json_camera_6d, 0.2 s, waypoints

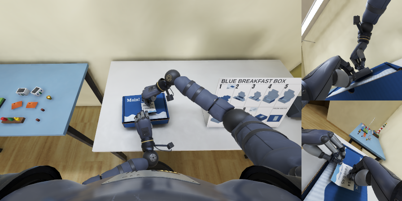R -12 22 733, -4 61 79, -100 -1 -5, 0, tips 14 57 118, 21 45 123, 4 44 121, -12 48 120, -27 53 110. L -28 72 690, -11 -49 86, 20 84 51, 0, tips 16 -44 123, 21 -54 125, 4 -54 125, -12 -50 122, -28 -52 109. Base. Head 0 58. Camera 726, 0 -52 -85
{"right": {"position": [-0.012, 0.022, 0.733], "rotation": [0.018, 0.795, -0.606, -0.999, -0.013, -0.046], "gripper": 0.000, "thumb": [0.014, 0.057, 0.118], "index": [0.021, 0.045, 0.123], "middle": [0.004, 0.044, 0.121], "ring": [-0.012, 0.048, 0.120], "little": [-0.027, 0.053, 0.110]}, "left": {"position": [-0.028, 0.072, 0.690], "rotation": [0.974, -0.225, -0.005, 0.197, 0.840, 0.506], "gripper": 0.000, "thumb": [0.016, -0.044, 0.123], "index": [0.021, -0.054, 0.125], "middle": [0.004, -0.054, 0.125], "ring": [-0.012, -0.050, 0.122], "little": [-0.028, -0.052, 0.109]}, "base": [0.000, 0.000, 0.000], "head": [-0.001, 1.021]}

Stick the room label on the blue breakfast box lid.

{"right": {"position": [-0.010, 0.036, 0.733], "rotation": [0.014, 0.787, -0.617, -0.999, -0.014, -0.040], "gripper": 0.000, "thumb": [0.020, 0.080, 0.102], "index": [0.019, 0.028, 0.113], "middle": [0.005, 0.039, 0.119], "ring": [-0.012, 0.051, 0.122], "little": [-0.027, 0.054, 0.110]}, "left": {"position": [-0.028, 0.072, 0.690], "rotation": [0.974, -0.226, -0.005, 0.197, 0.839, 0.506], "gripper": 0.000, "thumb": [0.017, -0.057, 0.117], "index": [0.021, -0.045, 0.121], "middle": [0.004, -0.049, 0.122], "ring": [-0.012, -0.050, 0.122], "little": [-0.027, -0.053, 0.109]}, "base": [0.000, 0.000, 0.000], "head": [0.001, 1.020]}
